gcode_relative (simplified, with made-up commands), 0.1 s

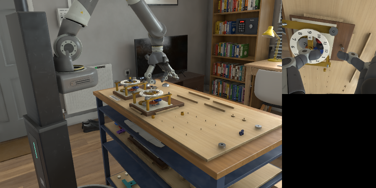R 503 -142 145, 0 0 -100, 99 -10 0, 40, tips 0 -32 158, 30 125 157, 0 31 160, -30 121 160. Base. Camera -375 -1000 461, 63 72 -30, 74 -67 -5

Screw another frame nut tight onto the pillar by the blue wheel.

G91 G1 X-9.1 Y-25.2 Z-2.9 A0.0 B-0.1 C0.3 S39.7
